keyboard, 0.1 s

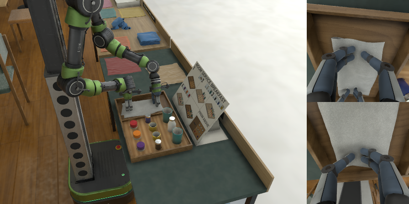R -162 1109 1309, 0 100 0, 24 0 -97, 12, tips 0 -16 145, 12 14 147, -12 14 147. L 11 1109 1347, 0 100 0, 26 0 -97, 13, tips 0 16 145, 12 -14 147, -12 -15 147. Base. Camera 1135, 0 63 77, 100 1 0

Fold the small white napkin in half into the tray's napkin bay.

R> s1 L> s1
